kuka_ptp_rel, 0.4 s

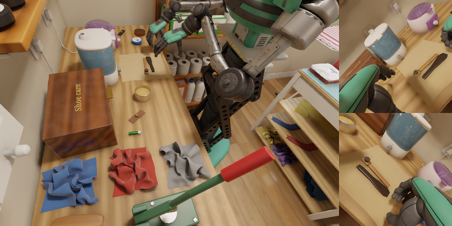R joints -38 30 18 123 41 -53 -12, 304 -336 76, -1 0 -100, 97 22 -1, 32, tips 15 23 124, 21 70 125, 4 70 126, -13 71 122, -27 73 109. L joints 31 12 -79 119 -5 -98 69, 290 -101 163, 5 -1 -100, -98 20 -5, 96, tips 15 12 123, 21 -106 124, 4 -106 125, -13 -107 122, -28 -104 102. Torso joints 440. Base. Camera 492 596 614, -21 -59 -78, -97 22 10

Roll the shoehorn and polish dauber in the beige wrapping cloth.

R: PTP_REL {A1 -0.15, A2 -0.14, A3 -0.12, A4 -0.23, A5 -0.03, A6 0.38, A7 -0.22}
R: GRIP(31.7)
L: PTP_REL {A1 -0.42, A2 -0.49, A3 -0.58, A4 -2.06, A5 -0.69, A6 1.61, A7 0.49}
L: SET_thumb({thumb_x 0.1, thumb_y -4.0, thumb_z 0.5})
L: SET_index({index_x 0.0, index_y 4.0, index_z 0.5})
L: SET_middle({middle_x 0.0, middle_y 4.5, middle_z 0.0})
L: SET_ring({ring_x 0.0, ring_y 4.5, ring_z 0.0})
L: SET_little({little_x 0.0, little_y 3.0, little_z 2.0})
